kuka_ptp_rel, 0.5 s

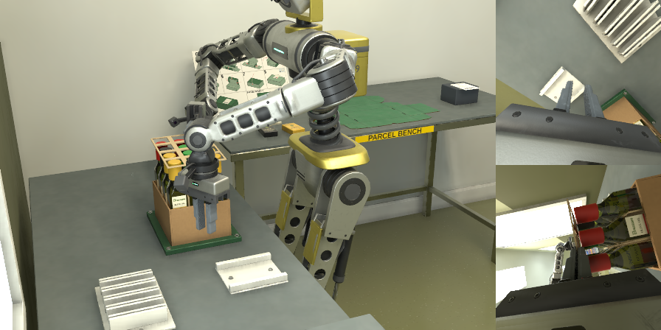R joints 55 60 -98 125 91 20 51, 375 -33 1000, 48 88 -6, 0 -7 -100, 2. L joints 103 66 -123 93 -86 68 57, 437 391 922, 0 0 -100, 52 -85 0, 22. Torso joints 463. Base. Camera 714 1587 1522, -28 -89 -35, -95 31 -3

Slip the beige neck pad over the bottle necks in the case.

R: PTP_REL {A1 -0.11, A2 -1.92, A3 -3.57, A4 -3.58, A5 -5.79, A6 3.28, A7 4.30}
R: GRIP(0.0)
L: PTP_REL {A1 0.12, A2 0.05, A3 0.03, A4 0.07, A5 0.01, A6 0.13, A7 0.01}
SET_torso({t1 -0.8})
